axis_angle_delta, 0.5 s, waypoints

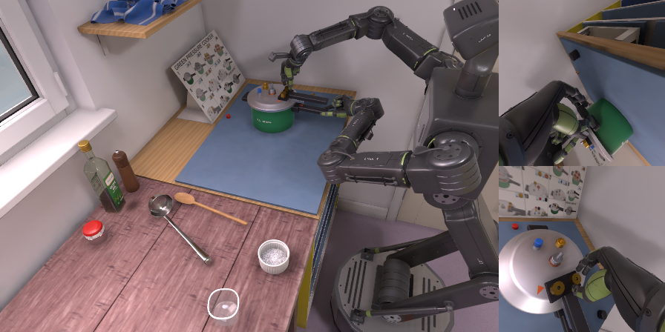R 585 -296 193, -1 0 -100, 57 -82 -1, 27, tips 16 25 124, 24 67 125, 6 68 125, -10 43 56, -22 41 51. L 419 -254 114, 95 2 -30, 7 96 27, 23, tips 15 -27 124, 24 -64 125, 6 -67 125, -10 -43 56, -22 -42 51. Base. Camera 230 899 877, 32 -67 -67, -93 -37 -7

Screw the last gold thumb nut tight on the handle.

right position: 0.0 0.1 0.1; rotation: 0.01 0.00 1.00 59.7; gripper: 3.0; thumb: -0.1 -0.1 0.0; index: 0.0 0.2 0.0; middle: 0.0 0.2 0.1; ring: 0.0 -0.2 0.8; little: 0.1 -0.2 0.6
left position: 0.0 0.0 0.0; rotation: -0.95 0.12 0.28 0.2; gripper: 0.8; thumb: 0.0 -1.2 -0.3; index: -0.1 0.4 -0.1; middle: 0.0 1.0 -0.3; ring: 0.0 0.0 0.0; little: 0.0 0.0 0.0
base: 0.0 0.0 0.0
